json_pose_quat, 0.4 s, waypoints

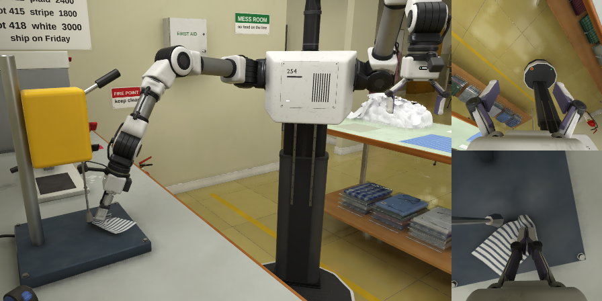R 657 -574 49, 23 -34 -91, -83 -56 0, 2. L 563 248 358, 0 0 -100, 0 -100 0, 96. Camera 1484 -16 508, -94 -21 -27, -22 98 0
{"right": {"position": [0.657, -0.574, 0.049], "rotation": [0.098, 0.862, -0.461, 0.187], "gripper": 0.002}, "left": {"position": [0.563, 0.248, 0.358], "rotation": [0.001, -1.000, 0.000, 0.001], "gripper": 0.096}}

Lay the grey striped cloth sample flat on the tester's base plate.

{"right": {"position": [0.651, -0.578, 0.046], "rotation": [0.100, 0.863, -0.460, 0.183], "gripper": 0.018}, "left": {"position": [0.564, 0.247, 0.358]}}
